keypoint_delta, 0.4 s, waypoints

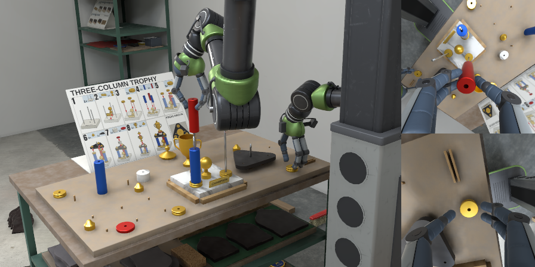R 264 587 1431, 0 100 -1, 42 -1 -91, 45, tips 0 -32 145, 12 31 146, -12 31 147. L -40 375 1379, 2 100 -1, -96 3 26, 20, tips 0 18 145, 12 -19 147, -12 -19 146. Base. Camera 638, -1 32 95, 100 4 0

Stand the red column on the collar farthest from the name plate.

R500500500499500504502500496t500500500i500500500m500500500 L500586500514500496485501504t500488496i500511496m500509497 B500500500
